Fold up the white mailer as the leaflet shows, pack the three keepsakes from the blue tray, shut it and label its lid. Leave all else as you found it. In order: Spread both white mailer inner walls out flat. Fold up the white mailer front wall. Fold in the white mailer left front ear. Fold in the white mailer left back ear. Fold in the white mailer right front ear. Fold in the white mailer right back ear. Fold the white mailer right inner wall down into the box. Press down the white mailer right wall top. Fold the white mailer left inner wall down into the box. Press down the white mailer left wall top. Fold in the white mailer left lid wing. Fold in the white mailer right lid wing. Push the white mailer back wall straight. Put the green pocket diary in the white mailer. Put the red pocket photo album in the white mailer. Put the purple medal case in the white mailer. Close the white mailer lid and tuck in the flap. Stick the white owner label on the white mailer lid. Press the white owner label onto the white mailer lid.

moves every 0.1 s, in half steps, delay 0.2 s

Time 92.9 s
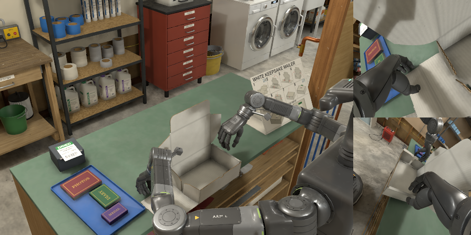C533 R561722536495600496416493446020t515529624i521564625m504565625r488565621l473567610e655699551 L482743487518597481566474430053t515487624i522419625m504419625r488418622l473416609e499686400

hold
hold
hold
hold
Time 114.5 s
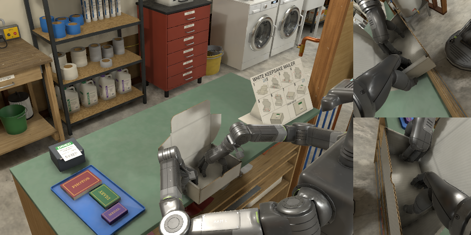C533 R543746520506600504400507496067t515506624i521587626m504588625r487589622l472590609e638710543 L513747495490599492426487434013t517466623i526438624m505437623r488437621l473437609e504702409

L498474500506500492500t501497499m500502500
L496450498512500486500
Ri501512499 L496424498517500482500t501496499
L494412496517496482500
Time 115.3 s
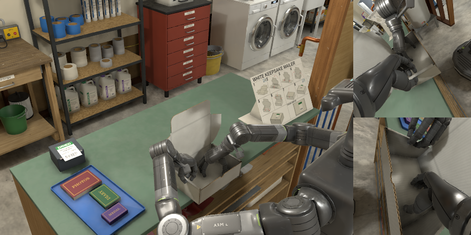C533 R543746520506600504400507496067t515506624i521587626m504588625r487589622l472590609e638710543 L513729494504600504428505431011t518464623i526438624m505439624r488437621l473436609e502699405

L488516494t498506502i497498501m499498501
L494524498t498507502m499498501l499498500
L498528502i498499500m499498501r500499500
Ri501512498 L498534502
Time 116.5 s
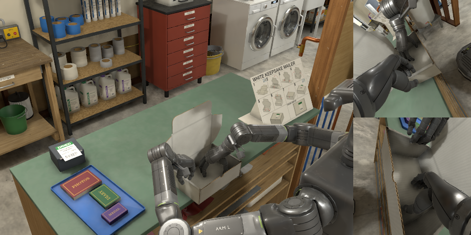C533 R544746520506600504400507496068t515506624i521590625m504588625r487589622l472590609e637710543 L512730493504600508430509429017t515471624i521435625m505442618r488435622l472433609e503700401

Ri501507499 Lm499486511
hold
Ri501507500m500501500 L490536494m499485511
L488516492494498500500
Ri501506500 L488490488494496498500t500502500i500498500m499481510r500498500l500497500e494484490
L494468484498484484500t500508500i500492500m499474508r500492500l500492500
L505450482505470466500t500513500i500486500m500473504r500489500l500487500
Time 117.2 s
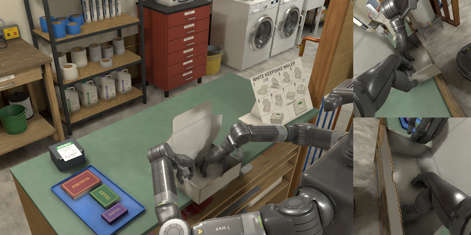C533 R543746520506600504400507496068t515506624i521589625m504588625r487589622l472590609e637710543 L511729493504600508430509429017t515471624i521435625m504441620r488435622l472433609e502700401

L511430480516458444500t500516500i500484500m500483498r500485500l500485500
L507420482524454431500m500498496
Ri500510500 L492420498534460423500m500505496
Rm499499500 L474422515544468421500m500506498
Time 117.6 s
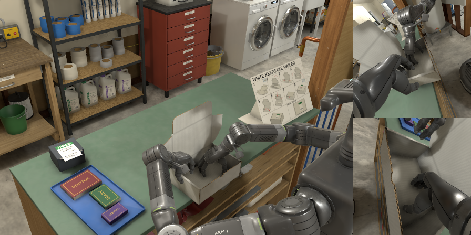C533 R543746520506600504400507496067t515506624i521586625m504588625r487589622l472590609e637710543 L512720489522597513446523419051t515483624i521422626m504411629r488423622l472420609e502699393

L461430529550476421500e526562497
Ri501510499 L457434537554478422500e533578521
L447436550550480427500e542592559
Rm501500500 L434440562544482435500e543588597
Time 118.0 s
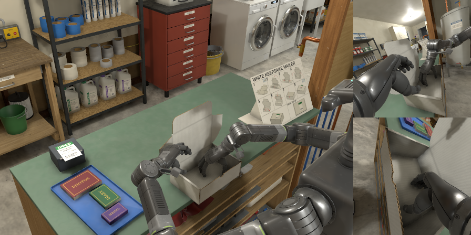C533 R543746520507600504400507496067t515506624i521587626m504588625r487589622l472590609e637710543 L510704491559568544486561422058t515489624i521417625m504416625r488417622l472415609e506707385

L426450572529488457500
L424464578515494478500
Ri502511499 L454476569
L496492552
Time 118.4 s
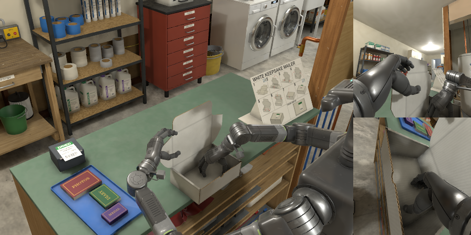C533 R543746520506600504400507496067t515506624i521587626m504588625r487589622l472590609e637710543 L500691502572524565524579443058t515489624i521417625m504417625r488417622l472415609e513721400

L529502539504498504500
L537502533510498508500
L531502527521498521500
L520504517531498531500
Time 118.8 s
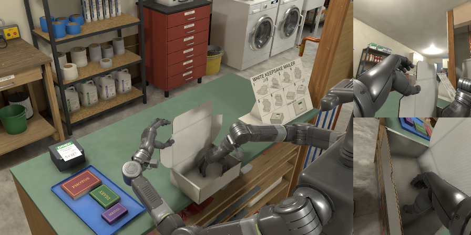C533 R543746520506600504400507496067t515506624i521587626m504588625r487589622l472590609e637710543 L495688512572522565526579445058t515489624i521417625m504417625r488417622l472415609e512718412

Ri501511498 L512504504539496539500e515508528
L512502492541492543500
Ri500511499 L514502486543486547500
L517504482543482549500i500501500
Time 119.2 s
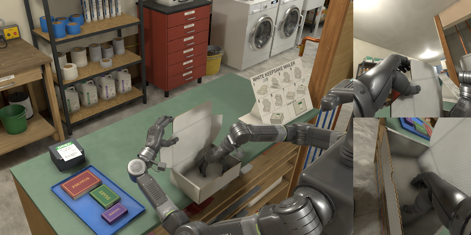C533 R543746520507600504400507496067t515506624i522588625m504588625r487589622l472590609e637710543 L501688517567521571512592462058t515489624i521417625m504417625r488417622l472415609e516721418

L516510484545476547500t496500500
L518516487545472545500t492500500
L518522491545468541500t488500500e542548491
L518528493545464537500t487502500e548550493
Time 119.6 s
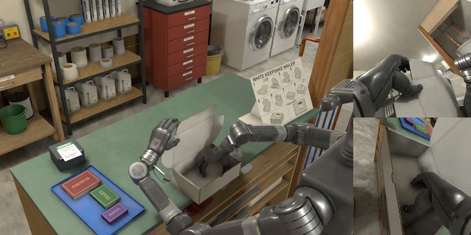C533 R543746520507600504400507496067t515506624i521588625m504588625r487589622l472590609e637710543 L503688514555519581489598485058t522489624i520416625m504417625r488417622l472415609e519725418

L516534494543464531500t485504500i502503500e554550498
Rm500500501 L514538498539468525500t485506499e558548506
L518546503534480491500t487509499e574550518
L526552507529496453500t490511499i502502500e599558527
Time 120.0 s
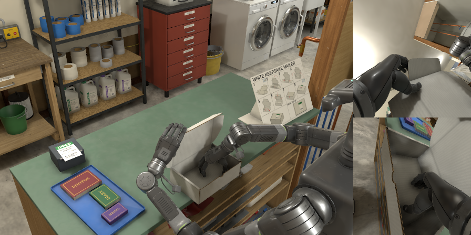C533 R543746520507600504400507496068t515506624i521588625m504588625r487589622l472590609e637709543 L506691511531501595463593510051t519483624i520416625m504417625r488417622l472415609e528735416

Ri501510500 L528548509506498432500t494511500e604560499
L524534511476492433500t498510500e581554456
Ri501507500 L518520511458488445500t504503500i501504501e548538427
Rm499501500 L512518512455488455500t507497501e516520424
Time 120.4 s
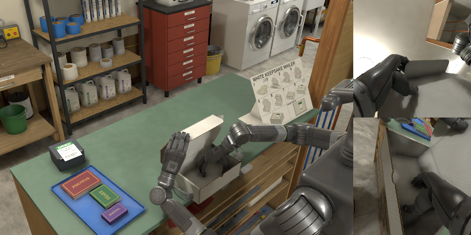C533 R543746520506600504400507496068t515506624i521591625m504587625r487589622l472590609e637710543 L510699511520480596481595524060t507491624i521416625m504417625r488417622l472415609e544745419

Ri501505499 L507522518459488461500t507495501m501503500
L503524524465490469500i500505500m501505500r500506500
Ri502504499m500501500 L501528526473492477500m501507500r500510500
Ri502504500 L497532526480496483500i499502499m500508499r500513500
